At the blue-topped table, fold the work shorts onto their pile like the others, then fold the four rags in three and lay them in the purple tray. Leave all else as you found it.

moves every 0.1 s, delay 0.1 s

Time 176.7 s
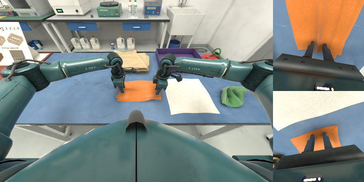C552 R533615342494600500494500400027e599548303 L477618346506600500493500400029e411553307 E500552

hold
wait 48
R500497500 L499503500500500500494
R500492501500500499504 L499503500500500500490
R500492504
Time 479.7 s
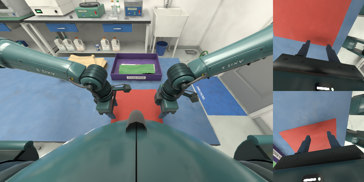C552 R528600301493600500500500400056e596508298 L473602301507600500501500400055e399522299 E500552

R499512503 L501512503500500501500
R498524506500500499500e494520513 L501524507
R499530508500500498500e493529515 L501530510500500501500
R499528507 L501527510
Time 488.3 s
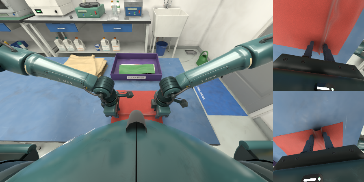C552 R527616304495600500501501400032e593522305 L474617305505600500500500400032e404529304 E500552

R501501501500500500497 L500503500500500500497
R501501500500500500490
R500501500500500500497 L499503500500500500497
R500501500500500500506
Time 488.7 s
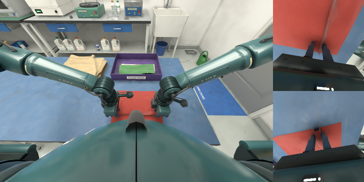C552 R527616304495600500501500400019e593522305 L474617305505600500500500400027e404529304 E500552

hold
hold
R500501500500500500497 L499503500500499500497
hold
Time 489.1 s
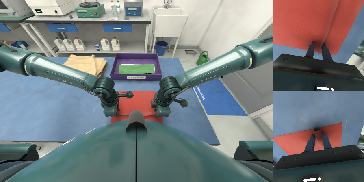C552 R527616304495600500501500400025e593522305 L474617305505600500500500400024e404529304 E500552

hold
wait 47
R500501500500500500496 L500503500500500500497
hold
hold
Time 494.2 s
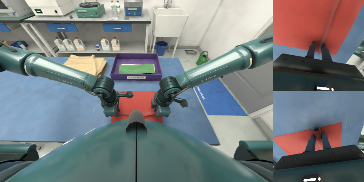C552 R527616304495600500501500400019e593522305 L474617305505600500501500400019e404529304 E500552

hold
R501501500500500500497 L499503500500500499496
hold
R500501500500500500497
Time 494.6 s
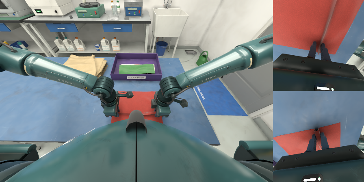C552 R527616304495600500501500400016e593522305 L474617304505600500500500400016e404529304 E500552

hold
R500501500499500500497 L499503500500500500496
hold
hold
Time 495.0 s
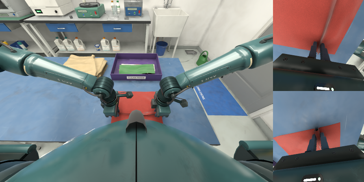C552 R527616304495600500501500400014e593522305 L474617304505600500500500400013e403529304 E500552

hold
R500501500500500500495 L499503501500500500496
hold
R500501500500500500504
hold
R500501500500500500490 L500503501500500500495
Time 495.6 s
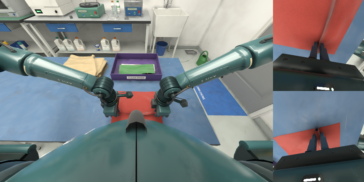C552 R527616304495600500501500400014e593522305 L474617304505600500500500400009e403529304 E500552

L500503501500500500495
R501501500500500500494
R501501500500500500494 L499502500
R500501501500500500494
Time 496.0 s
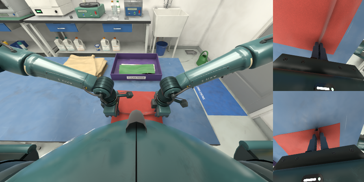C552 R527616304495600500501500400013e593522305 L474617305505600500500500400002e403529304 E500552

hold
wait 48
R500499500 L500500500
R500497500 L500499500
R500495500 L500497500
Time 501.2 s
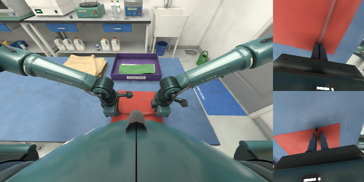C552 R527615304495600500501500400013e594522305 L474617304505600500500500400002e403529304 E500552

R500493500 L500494501
R500486502 L500486502
R500479504 L500478503
R500475505 L499474504
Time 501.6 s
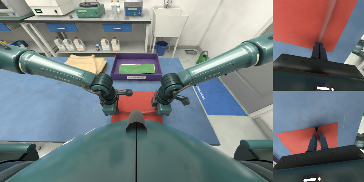C552 R527611304495600500501500400013e594520304 L474612305506600500500500400002e403528303 E500552

R500474505 L499475505
R500473507 L500474507500500501500
R500472510501501500500 L500472509501500501500
R500471511e503483491 L500471510e498482494
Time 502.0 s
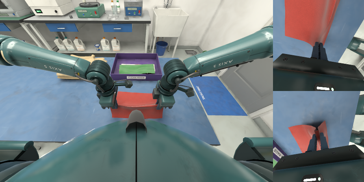C552 R527599307495600500501500400013e597514300 L474601308505600501500501400002e401522301 E500552

R500473510501500500500 L500473509501500500500
R500483506 L500483506
hold
hold
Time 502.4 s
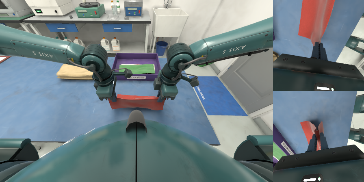C552 R527590310495600502501502400013e599508297 L474592311505600502500502400002e400516298 E500552

hold
hold
L500500500
hold
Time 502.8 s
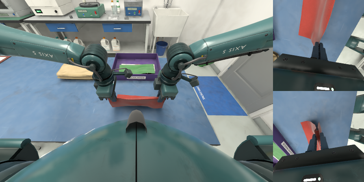C552 R527590310495600502501502400013e599508297 L474592311505600502500502400002e400516298 E500552

hold
hold
hold
hold
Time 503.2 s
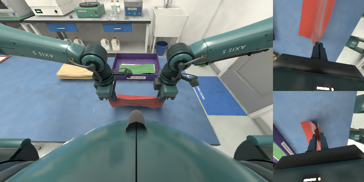C552 R527590310495600502501502400013e599508297 L474592311505600502500502400002e400516298 E500552

hold
R499485506502500500500 L499486505501500500500
R499471513503500500500 L499471511502500500500
R498464515503500500500 L499464513503500500500
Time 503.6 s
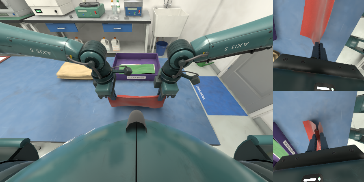C552 R527586312495600504501504400013e599508296 L473588312505600503500503400002e400515298 E500552

R499465515502500500500 L499465513503500500500
R499465515502500500500 L499465513503500500500e499484492
R499466516503500500500 L499466515503500500500e501484493
R499473521504500499500 L500473521503500500500
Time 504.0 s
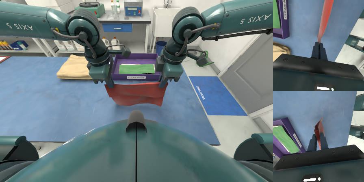C552 R526571318494600507501507400013e600503293 L473573318505600507500507400002e398509294 E500552

R500481528504500499500 L500480528504500500500
R500484532504500500500e493495502 L500484531504500500500
R500484532505500500500e493494501 L500484531505500500500
R500484531506500500500 L500484531505500500500
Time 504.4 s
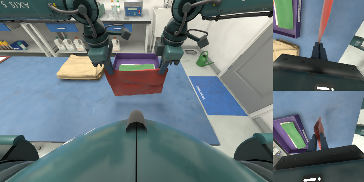C552 R526562330495599512501512401013e597500293 L473564329505599512500512401002e400506294 E500552

R500485532505500500500 L500485532505500500500
R500490535506500500500 L500490535506500500500
R500495537508500500500 L500495537508500500500
R500498538509500500500 L500498538509500500500
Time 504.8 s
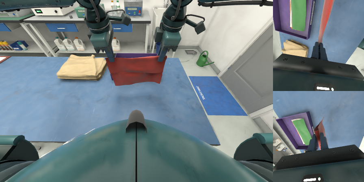C552 R526557344495598521501521402013e594499295 L473559344505598520500520402002e404505296 E500552

R500498538509500500500 L500498538509500500500e510499506
R500498538509500500500 L501498538508500500500
R500497538509500500500 L501497538509500500500
R500498538508500500500e488502507 L500498538509500500500
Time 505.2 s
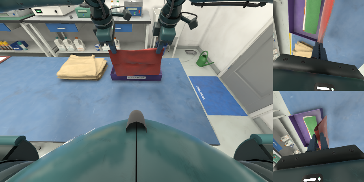C552 R526556360495594532501533405013e590501298 L473558360505595532500532405002e408506299 E500552

R500498537508500500500 L500498537508500500500
R500503531508500500500 L500502531508500500500
R500508524508500500500 L500508524508500500500
R500510521508500500500 L501511521507500500500
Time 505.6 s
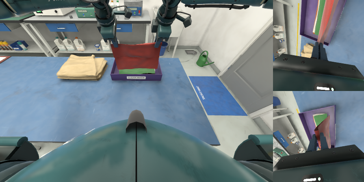C552 R526557375495590543501543410013e585503302 L472558374505590543500543410002e412508302 E500552

R500510519507500500500 L500510520507500500500
R500510514505500500500 L500509514506500500500
R500509509504500500500 L500508508504500499500
R500508505503500500500 L500508506503500499500
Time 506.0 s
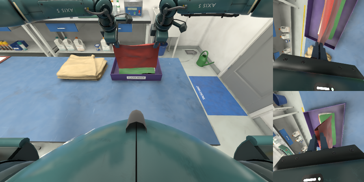C552 R526561382495586551501551414013e584506304 L473563381505586551500551414002e414511304 E500552

R500507504502500500500 L500508505503500500500
R500505503 L500505503
hold
R500500500
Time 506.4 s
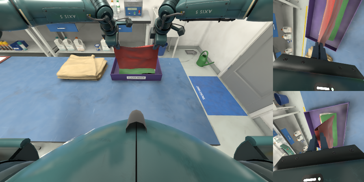C552 R526563383495585553501553415013e583507305 L473565383505585553500553415002e413512305 E500552

hold
hold
hold
hold
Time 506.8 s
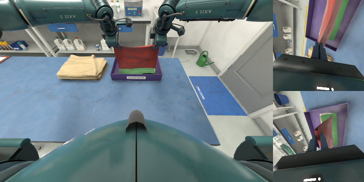C552 R526563384495585553501553415013e583507305 L473565383505585553500553415002e413512305 E500552

hold
hold
hold
hold
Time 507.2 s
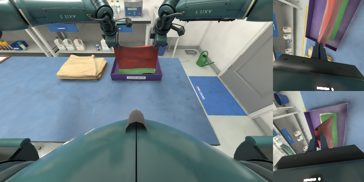C552 R526563383495585553501553415013e583507305 L473565383505585553500553415002e413512305 E500552

hold
hold
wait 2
R500504503502500500500 L500504503501500500500
R500509506503500500500 L501509506502500500500
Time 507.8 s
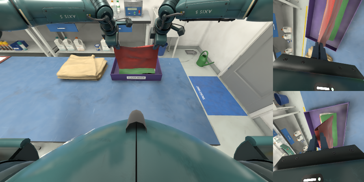C552 R526563383495585553501553415013e583507305 L473565383505585553500553415002e413512305 E500552

R501512507503500500500 L501512508502500500500
R501511508503500500500 L501512508503500500500
R500514513504500500500 L500515513504500500500
R500519518505499500500 L500519518505500500500
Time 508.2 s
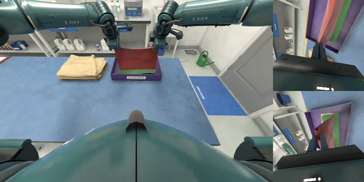C552 R526568386495583556500556417013e583509306 L473569386505583556500556417002e414515306 E500552

R500523521505499500500 L500523522505499500500
R500523522505500500500 L500522522506499499500
R499522521506500501500 L501521521506500499500e511512507
R500521520506500500500 L500521521506500500500
